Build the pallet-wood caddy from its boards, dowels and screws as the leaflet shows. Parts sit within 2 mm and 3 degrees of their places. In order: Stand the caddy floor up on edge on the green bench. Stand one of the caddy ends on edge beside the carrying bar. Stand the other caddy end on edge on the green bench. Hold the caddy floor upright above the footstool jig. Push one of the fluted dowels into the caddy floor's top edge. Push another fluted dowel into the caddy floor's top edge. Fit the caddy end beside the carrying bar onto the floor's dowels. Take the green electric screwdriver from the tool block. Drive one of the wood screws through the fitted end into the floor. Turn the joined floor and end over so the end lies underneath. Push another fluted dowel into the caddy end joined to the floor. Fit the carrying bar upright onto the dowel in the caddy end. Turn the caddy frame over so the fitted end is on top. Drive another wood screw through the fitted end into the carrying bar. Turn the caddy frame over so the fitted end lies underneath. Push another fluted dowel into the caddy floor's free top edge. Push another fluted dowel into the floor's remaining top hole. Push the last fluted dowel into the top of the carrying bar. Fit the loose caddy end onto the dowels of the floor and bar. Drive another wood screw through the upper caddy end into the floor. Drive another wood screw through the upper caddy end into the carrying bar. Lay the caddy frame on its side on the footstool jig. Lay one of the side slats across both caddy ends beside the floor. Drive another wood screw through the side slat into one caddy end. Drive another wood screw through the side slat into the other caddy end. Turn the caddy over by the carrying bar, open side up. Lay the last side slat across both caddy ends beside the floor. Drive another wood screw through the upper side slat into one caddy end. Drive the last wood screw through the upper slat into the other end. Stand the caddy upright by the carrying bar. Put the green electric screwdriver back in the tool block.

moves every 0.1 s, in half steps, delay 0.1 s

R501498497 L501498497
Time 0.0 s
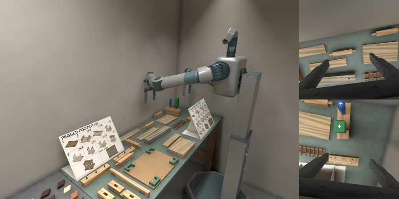C517 R612635733500600500563500578128e692596731 L504637670500600500563500577128e521571586

E490493
E469476
E445459
E436452
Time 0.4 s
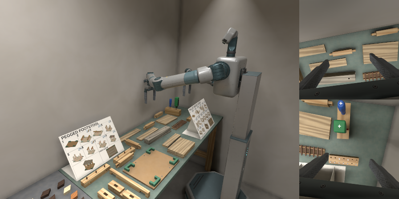C517 R612635733500600500563500578128e692596731 L503637670500600500563500577128e521571586

E448461
hold
hold
hold
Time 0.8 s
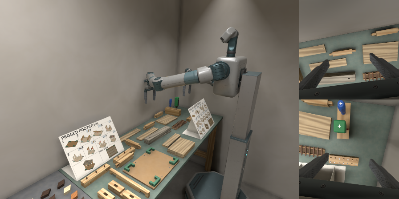C517 R612635733500600500563500578128e692596731 L503637670500600500563500577128e521571586

hold
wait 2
R486502496e484490506 L508502488
R469506494e472480510 L516508476
R443512490e450472515 L530518457
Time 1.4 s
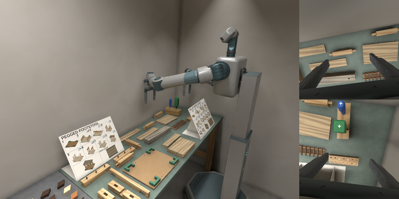C517 R611636733500600500563500578128e692595731 L504637670500600500563500577128e521571586

R422516487498498501500e432466515 L541526443
R416510489e426464514 L549532434
R424498493501498502500e432462512 L549530434
R450488500e452464511 L542526444
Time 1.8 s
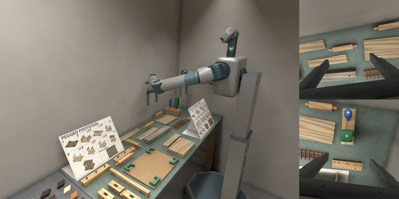C517 R598638732500600499562500578128e679588734 L511642661500600500563500578128e519577574

R474484500501502502500e471470509 L532516460
R493488504 L519508476
hold
hold
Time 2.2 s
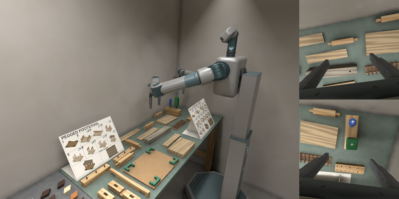C517 R593637732500600500563500578128e676585736 L516645654500600500563500577128e518579569

L502500499
hold
hold
hold
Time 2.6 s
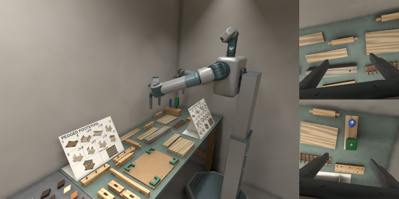C517 R593637732500600500563500578128e676584736 L516645654500600500563500577128e519579569

R502496496 L502496496
R503496495 L503496495
hold
R502496496
hold
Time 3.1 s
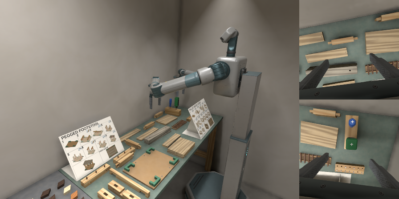C517 R593636732500600500563500578128e677584736 L516645654500600500563500577128e518579568

hold
L502498499 B501503500
B506512502
B514525505
B521538507
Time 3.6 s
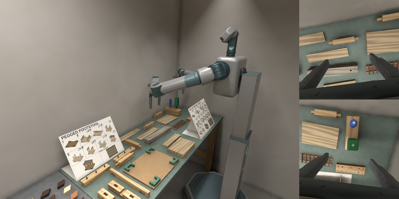C517 R588636730499600499563501578128e670584734 L512644651499600499563501578128e513579565

B525547508
B526550509
R502496496502500499500 B525548509
B522541507
